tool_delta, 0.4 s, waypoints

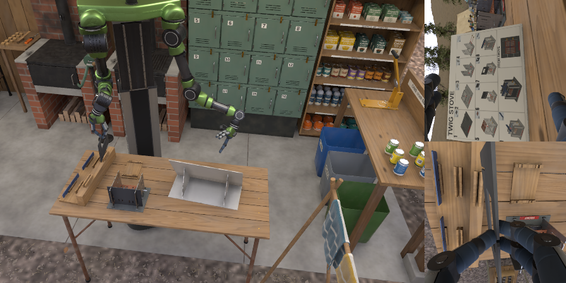R -599 1288 1579, 14 98 -17, 99 -14 3, 0, tips 0 -6 144, 12 8 146, -12 8 147. L 110 1406 1678, -60 24 -76, 15 97 19, 126, tips 0 75 145, 12 -74 147, -12 -74 147. Base. Camera 1565, 3 64 77, 100 -4 0

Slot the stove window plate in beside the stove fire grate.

R427566492489508443500t500521488i500481490m500480489 L500500500 B500500500
